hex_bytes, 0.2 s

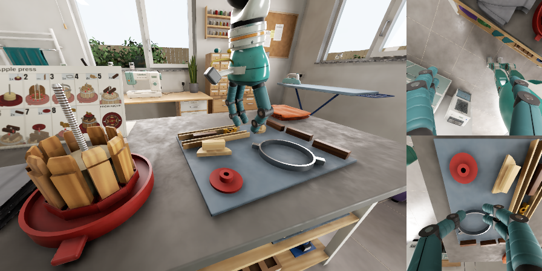R 102 109 294, 18 98 11, -40 -3 92, 30, tips 0 -24 146, 12 23 147, -12 23 147. L -402 -109 -232, 0 100 0, 74 0 67, 126, tips 0 75 145, 12 -74 147, -12 -74 147. Base. Head -42 26. Camera 1071, 0 44 90, 100 0 0

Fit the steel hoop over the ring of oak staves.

5B47F895681878B7E1C3E800800800800800800800800800800800800800800800000800800800800800800800800800800800800800800
